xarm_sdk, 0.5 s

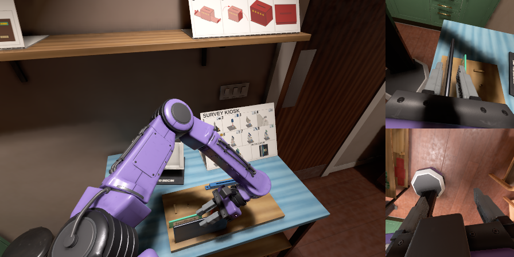R 344 -395 392, 0 0 -100, 0 -100 0, 94. L 331 274 143, -74 35 -57, 43 90 0, 29. Base. Head 49 37. Camera 107 66 746, 52 60 -60, 75 -66 0
right.set_servo_cartesian([343.9, -394.9, 392.3, 180.0, 0.0, -0.1])
right.set_gripper_position(850)
left.set_servo_cartesian([331.4, 274.1, 142.6, -179.9, -55.1, 154.6])
left.set_gripper_position(264)
base.move(0.0, 0.0, 0.0)
head.move(49.0, 37.0)

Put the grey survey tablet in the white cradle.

right.set_servo_cartesian([344.0, -395.1, 392.3, 179.9, -0.1, 0.0])
left.set_servo_cartesian([331.5, 273.9, 142.8, -179.9, -55.1, 154.5])
left.set_gripper_position(2)
